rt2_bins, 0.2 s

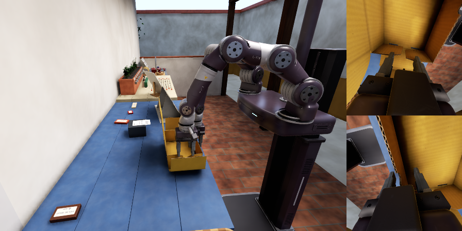R 407 -40 812, 1 0 -100, 100 0 1, 51. L 482 118 872, 1 0 -100, -100 -2 -1, 54. Base. Camera 582 789 1344, -6 -92 -39, -100 7 -1

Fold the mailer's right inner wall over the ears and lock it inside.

0 128 121 168 128 128 120 48 128 128 128 128 128 128 104 128 128 128
